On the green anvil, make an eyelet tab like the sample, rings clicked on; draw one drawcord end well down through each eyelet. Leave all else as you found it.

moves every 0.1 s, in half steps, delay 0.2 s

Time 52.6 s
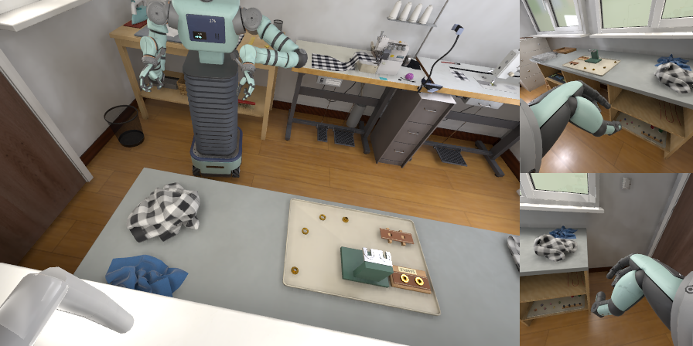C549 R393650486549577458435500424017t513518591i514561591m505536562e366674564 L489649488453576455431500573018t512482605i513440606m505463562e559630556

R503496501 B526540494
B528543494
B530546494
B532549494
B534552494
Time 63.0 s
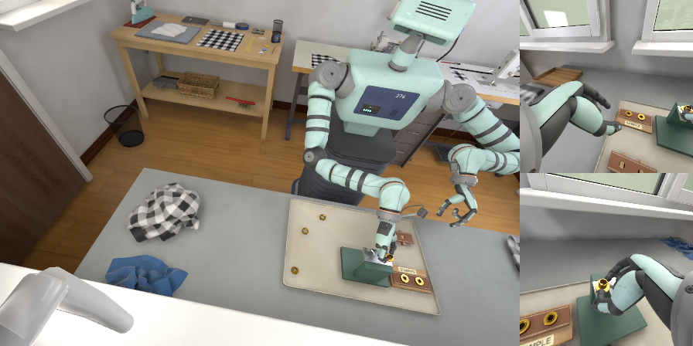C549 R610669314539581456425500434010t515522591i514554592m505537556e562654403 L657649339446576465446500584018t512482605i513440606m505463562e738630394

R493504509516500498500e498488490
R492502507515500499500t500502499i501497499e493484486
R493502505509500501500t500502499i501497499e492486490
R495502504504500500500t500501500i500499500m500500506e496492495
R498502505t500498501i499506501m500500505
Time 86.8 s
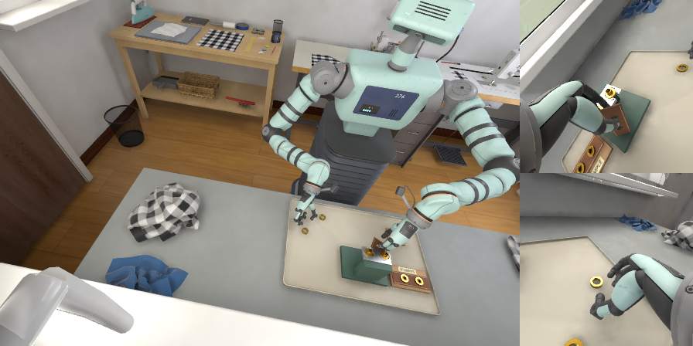C549 R558693354528581448412499452021t514516590i514563591m505537562e525667449 L608665326492598519556489582011t512477604i512444605m505464563e694618366

L497498499t500496500i500504500
L499498496t500496500i500504500
L499496496t500496500i501504500
L497496499t500496500i501504500
Lt500496500i501504500
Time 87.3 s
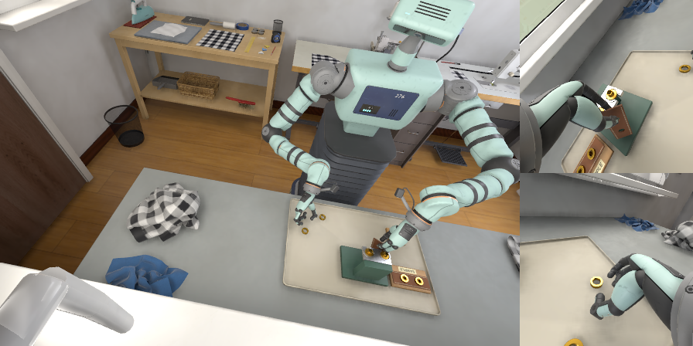C549 R558693354528581448412499452021t514516590i514563591m505537562e525667449 L607666325492598519556489582002t513471604i513450605m505464563e693619366

Lt500496500i500504500
Lt500496500i500504500
Lt500496499i500504499
Lt501487494i502514493m500500498
L503498501t503478489i505522488m500500497
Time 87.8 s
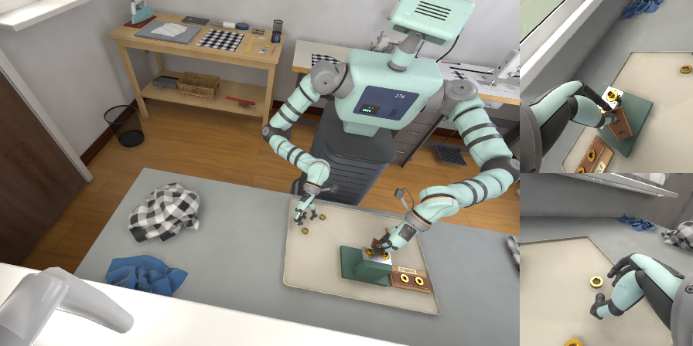C549 R558693354528581448412499452021t514516590i514563591m505537562e525667449 L607666325492598519556489582000t513467605i514454606m505464563e692619366

R499498498 Lt503475487i505524486
R498502482 Li505523487m500500497
R495508468 Lm500500497
R493516470 Lt504476488
R496518482t500503500i500498500 Lm500500497
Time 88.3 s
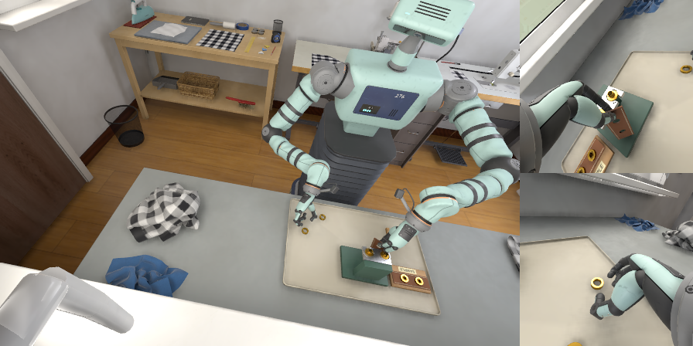C549 R558694352528581448412499452021t514516590i514563591m505537562e525666448 L607666325492598519556489582000t512465604i514456605m505464559e692619366

R498514494t500505500i500495500e498494490
R500508500
R501502502i500495500 Lm500500498
Ri500495500
Rt500502500
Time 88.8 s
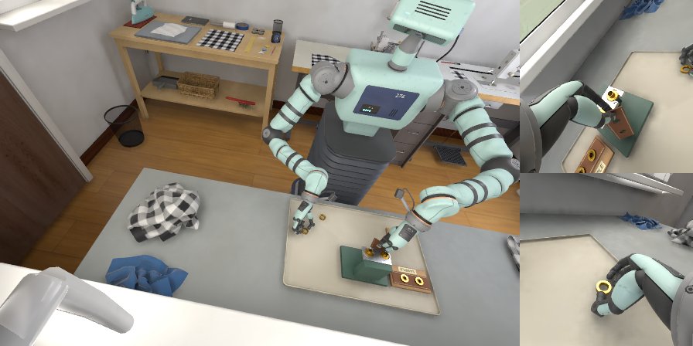C549 R557698348528581448412499452016t514520590i514559591m505537562e525666445 L607666325492598519556489582000t512465604i514456605m505463556e692618366

Rt501502500i501495500 Lm500499498
Rt500499500i500499500
Rt500502499i500497499m500500499
Rt500505498i501495498m500500497
Rt500506497i501495497
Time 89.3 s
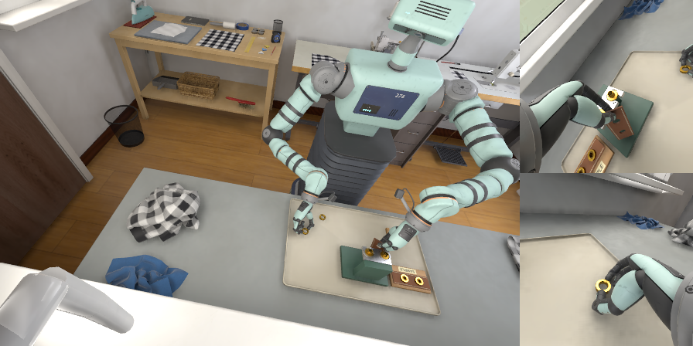C549 R557699348528581448412499452012t514521591i515555592m505537562e525666445 L607666325492598519556489582000t512465604i514456605m505462553e692618366

Rt500506498i501493497m500500497
Rt500507498i501492497m500500497
hold
Rm500500497 L501496504
R503496501 L501494504
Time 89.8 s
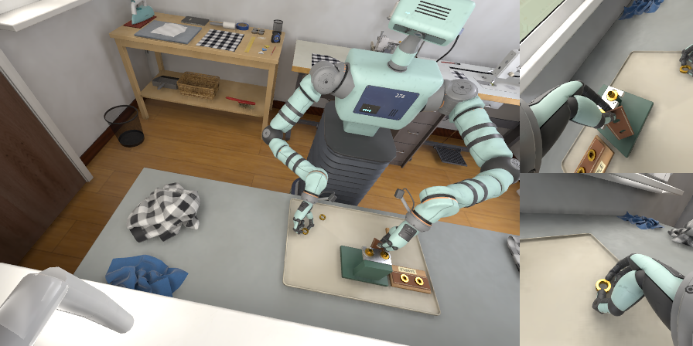C549 R557698348528581448412499452011t514522591i515555591m505537558e525666445 L607666325492598519556489582000t512465604i514456605m505462553e692618366

R503492501 L504492505
R502486499m500500498 L505492507502498499500
R504478499 L505490509504494499500
R506470498 L506490511506490500500
R509462497t501507497m500501498 L506488511508486499500
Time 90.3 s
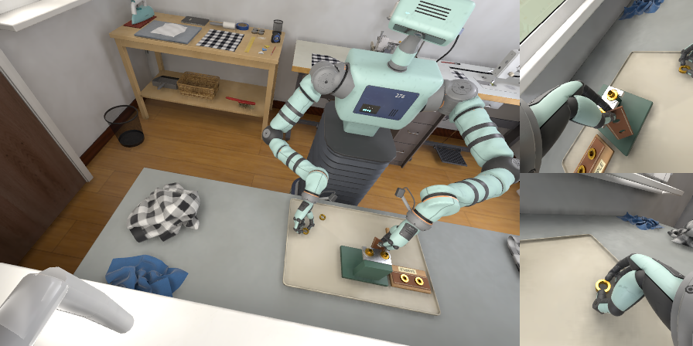C549 R557697347528581448412500452011t514522591i515554592m505537555e525666445 L607665325492598519556488582000t512465604i514456605m505462553e693618366

R512456493e505498479 L506488511513482500500
R515452490500498500500 L508490510515476499500
R519454487500494500500 L509492507516472498500
R519456487500490500500 L509492507519472499500
R517460487500484500500 L509492507521470499500
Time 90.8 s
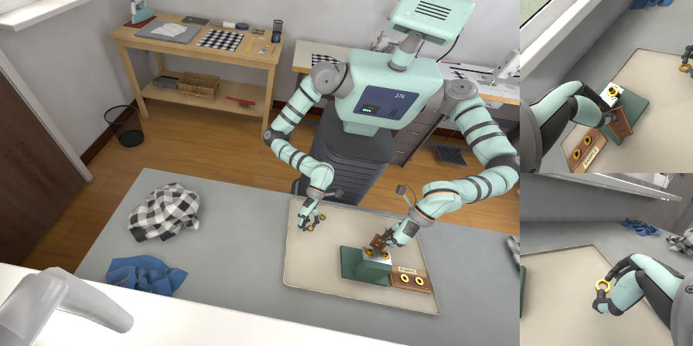C549 R559687345528581449413500451011t514522591i515554592m505538552e526666441 L609663328489596527542480588000t512465604i514456605m505462553e693615365

R517466487500478500500 L511492507521468499500
R515470488500472500500e467468480 L511492507519470499500
R513476489500468500500e460460483 L511492507520470501500
R513478489500464500500 L512492508520470501500
R513478489500462500500 L511494507520470503500
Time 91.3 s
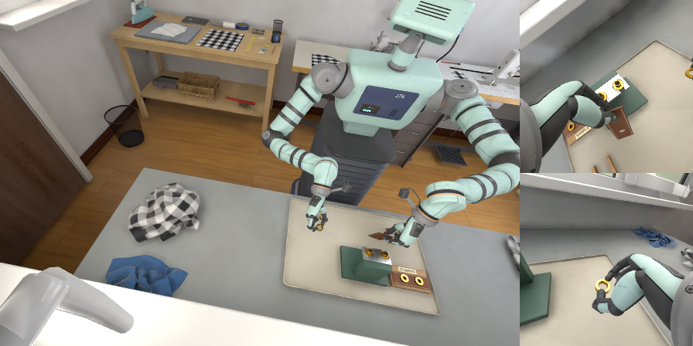C549 R564678342537581455422500437011t515522591i515554592m505538552e523661435 L611661329480589540516462591000t512465604i514456605m505462553e692612365

R515478488499462498500 L513494506520470503500
R515478488499464498500 L513494506518470504500
R515478488500464500500 L512494504519470506500
R514478486500464500500 L512496504519470506500
R514478486500468500500 L512496504519468506500
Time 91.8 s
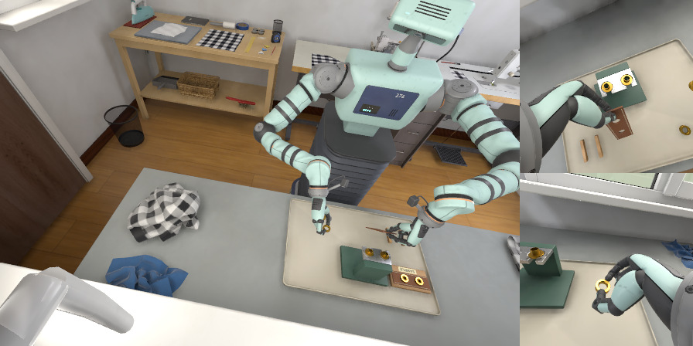C549 R568673338550581470449500414011t515522591i515554592m505538552e514650431 L613660331464580548491446583000t512465604i514456605m505462553e694610365

R514482491500474500500 L510498503519468506500
R510484492500478500500 L510500503519470506500
R509488495499484498500 L511500502518470508500
R506490498500488500500 L511500500518470508500
R504492499500492500500 L509502501518470508500
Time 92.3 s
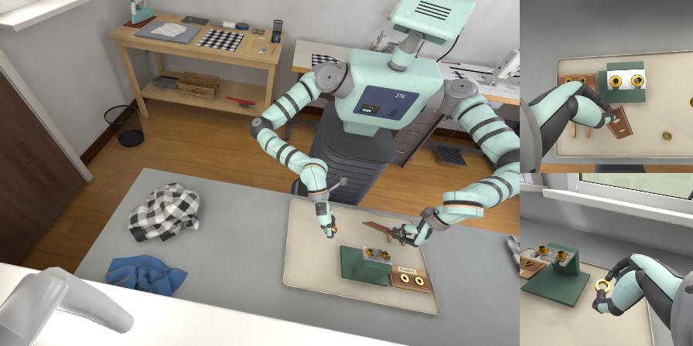C549 R572669335556581485474500403011t515522591i515554592m505538552e511642426 L615660331445568549472430566000t512465604i514456605m505462553e697609365

R502494499500496500500 L509502501518470508500
R503496501 L507502502517470511500
L507504502515470512500
L507504502516468513500
L507502502514468514500
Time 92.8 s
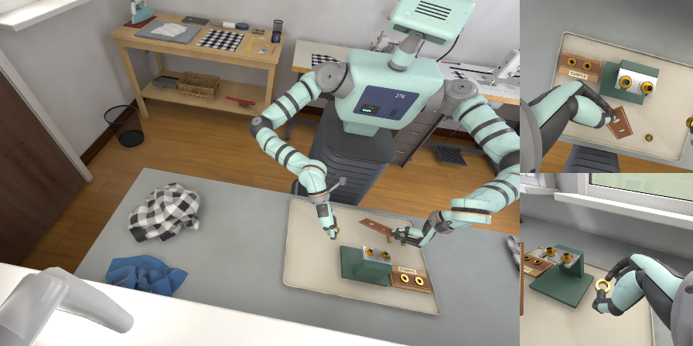C549 R573668334558581489481500402011t515522591i515554592m505538552e510640424 L617661331427555540462418543000t512465604i514456605m505462553e702611366

L508504504514470514500
L508504504513470517500
L508506504511470517500t505476487
L507506502511470517500
L505504502509470518500
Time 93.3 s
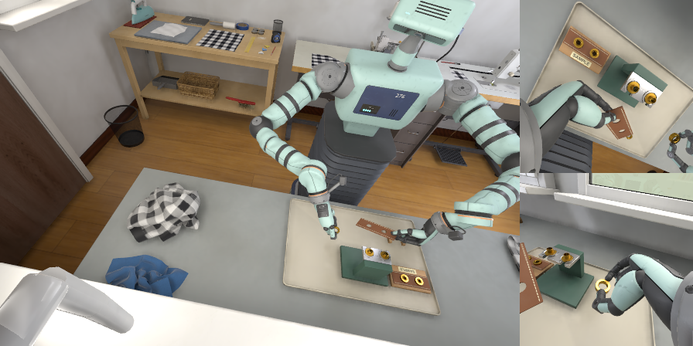C549 R573668334558581489481500402011t515522591i515554592m505538552e510640424 L618662330411539523465409520000t512465604i514456605m505462553e709615369

L506502504507468519500
L504504505507470519500
L504504505507472519500
Rt499507497 L504502505504472518500
L503500503504474516500
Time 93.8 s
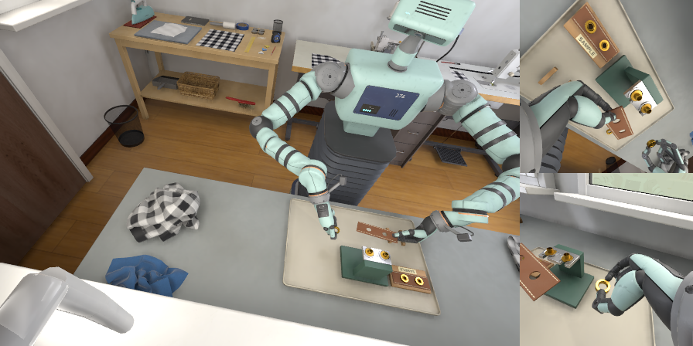C549 R573668334558581489481500402011t515522591i515554592m505538552e510640424 L619664330403523498477403503000t513465604i514456605m505462553e717620374

L501502504503480514500e510498505
L500502504502484510500e503464490
L498500505502488506500e493438481
R501496502 L501498504501492504500e486432480
L504496500501496502500e489452487
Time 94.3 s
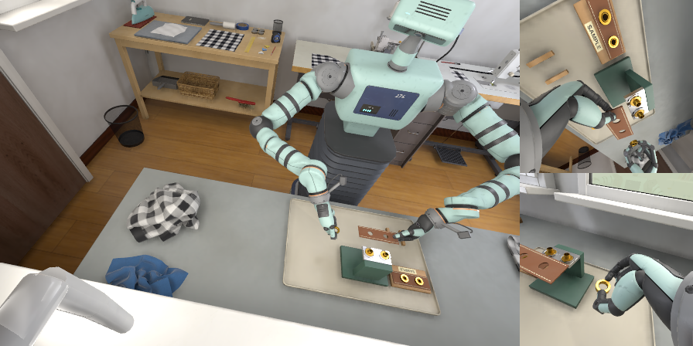C549 R573668334557581489481500402011t513522591i514554592m505538552e510640424 L619665329403509477491400496000t513465603i514456605m505462553e721618375

L503496501501498502500e491476493
hold
hold
hold
hold
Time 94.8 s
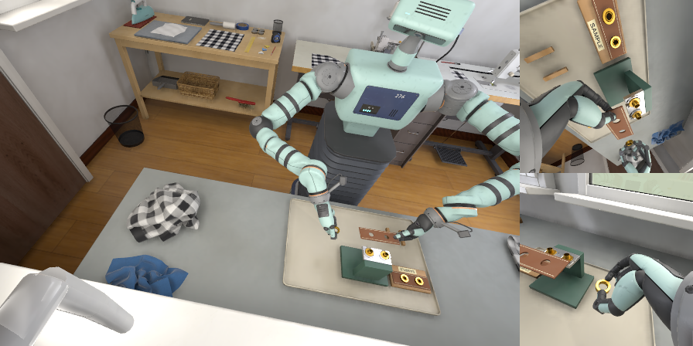C549 R573668334557581489481500402011t513522591i514554592m505538552e510640424 L620664329404507473494400495000t513465603i514456605m505462553e719607372

L500498504
L498498505e492492495
Le492492495
hold
hold
L497496491
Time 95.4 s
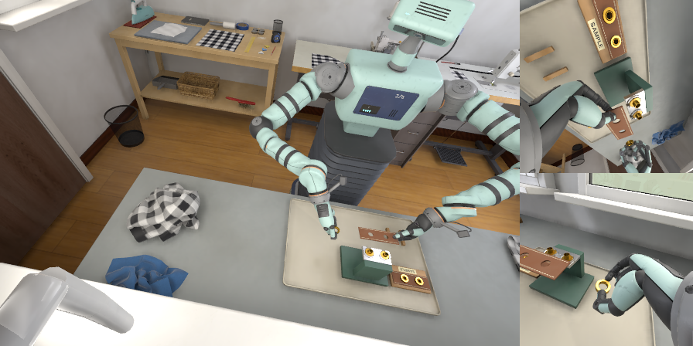C549 R573668334557581489481500402011t513522591i514554592m505538552e510640424 L619665329404507473494400495000t513465603i514456605m505462553e718605372

L494498479503502501500
L492500473
R501498502500498500500 L494500472501502502500
L494500472501502502500
L495498474
